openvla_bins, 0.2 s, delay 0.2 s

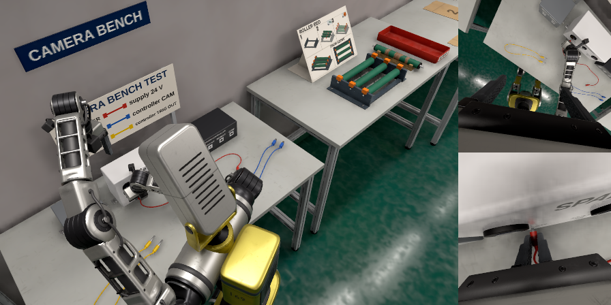R -387 184 1554, -24 40 88, 76 -49 43, 13. L -371 34 1008, 4 69 72, 43 -66 61, 110. Base. Camera 1281, -4 -69 -72

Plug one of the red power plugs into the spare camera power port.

126 126 130 128 128 128 1 128 128 128 128 128 128 255 128 128 128
